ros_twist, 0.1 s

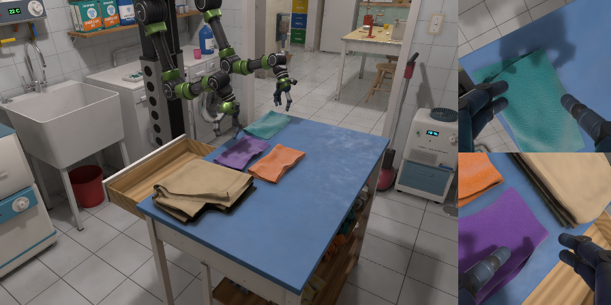R 602 -363 974, 19 -55 -82, -53 -75 38, 60, tips 0 -39 146, 12 38 147, -12 38 147. L 641 98 952, 0 1 -100, 87 -50 0, 65, tips 0 42 145, 12 -41 146, -12 -41 146. Base. Camera 1364 -1400 1638, -51 70 -51, 82 57 -3

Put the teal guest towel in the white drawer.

right_twist: {linear: {x: 0.056, y: 0.200, z: -0.007}, angular: {x: 0.51, y: -0.07, z: -0.40}}
right_gripper: {position: 0.062}
right_thumb: {thumb_x: 0.000, thumb_y: 0.000, thumb_z: 0.000}
right_index: {index_x: 0.000, index_y: 0.000, index_z: 0.000}
right_middle: {middle_x: 0.000, middle_y: 0.000, middle_z: 0.000}
left_twist: {linear: {x: 0.019, y: -0.006, z: 0.004}, angular: {x: 0.00, y: 0.00, z: 0.00}}
left_gripper: {position: 0.067}
left_thumb: {thumb_x: 0.000, thumb_y: 0.000, thumb_z: 0.000}
left_index: {index_x: 0.000, index_y: -0.010, index_z: 0.000}
left_middle: {middle_x: 0.000, middle_y: -0.010, middle_z: 0.000}
cmd_vel: {linear: {x: 0.000, y: 0.000}, angular: {z: 0.00}}
